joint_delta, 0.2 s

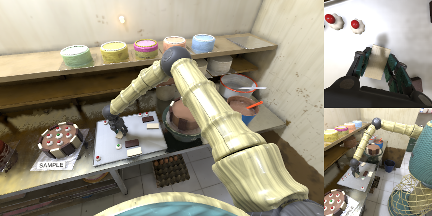R joints 100 5 42 84 97 48 -68, 792 45 847, 14 -10 -99, -59 -80 0, 46. Torso joints 787. Base. Camera 129 -27 1640, 69 -24 -69, -32 -95 0

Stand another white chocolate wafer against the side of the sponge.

R502501500501501501499496 B500500500
